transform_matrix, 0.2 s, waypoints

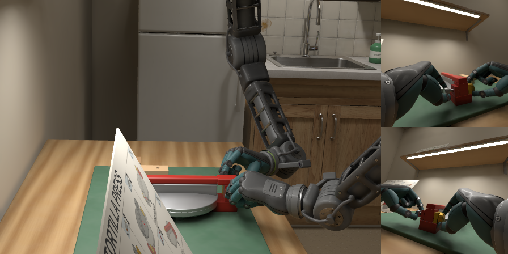R 181 31 50, 73 46 -50, 63 -18 76, 11, tips 14 28 124, 16 62 125, 7 45 63, -10 43 55. L 208 115 51, 23 -77 -59, -76 24 -60, 6, tips 15 -31 124, 16 -60 125, 7 -45 62, -10 -43 55. Base. Camera 742 1114 496, -38 -89 -25, -92 38 4
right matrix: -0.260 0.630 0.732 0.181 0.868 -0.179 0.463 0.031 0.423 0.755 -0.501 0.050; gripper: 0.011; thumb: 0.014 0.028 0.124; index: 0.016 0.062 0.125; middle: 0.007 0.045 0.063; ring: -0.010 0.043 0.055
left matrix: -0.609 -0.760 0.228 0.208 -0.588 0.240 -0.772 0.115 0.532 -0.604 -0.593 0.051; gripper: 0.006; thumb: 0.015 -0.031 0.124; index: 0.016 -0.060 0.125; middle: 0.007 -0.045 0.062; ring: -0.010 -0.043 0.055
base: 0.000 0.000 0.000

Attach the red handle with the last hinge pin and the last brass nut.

right matrix: -0.267 0.627 0.732 0.180 0.861 -0.185 0.473 0.030 0.432 0.757 -0.491 0.050; gripper: 0.000; thumb: 0.016 0.045 0.119; index: 0.018 0.045 0.119; middle: 0.007 0.045 0.062; ring: -0.010 0.042 0.056
left matrix: -0.647 -0.713 0.270 0.207 -0.576 0.224 -0.786 0.111 0.500 -0.664 -0.556 0.051; gripper: 0.000; thumb: 0.018 -0.052 0.117; index: 0.020 -0.039 0.117
